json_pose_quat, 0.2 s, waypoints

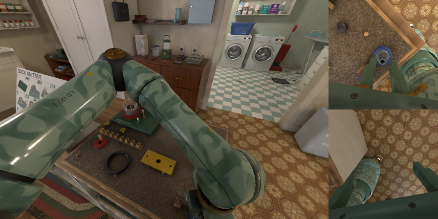R 402 -363 232, -1 0 -100, 0 -100 0, 110. L 319 -15 73, 0 0 -100, -87 -49 0, 26. Base. Camera 198 35 469, 73 33 -60, 41 -91 0
{"right": {"position": [0.402, -0.363, 0.232], "rotation": [0.001, -1.000, 0.001, 0.004], "gripper": 0.110}, "left": {"position": [0.319, -0.015, 0.073], "rotation": [0.000, -0.864, 0.504, 0.000], "gripper": 0.026}, "base": [0.000, 0.000, 0.000]}

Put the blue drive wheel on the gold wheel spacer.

{"left": {"position": [0.319, -0.015, 0.070], "rotation": [0.000, -0.864, 0.504, -0.001]}}
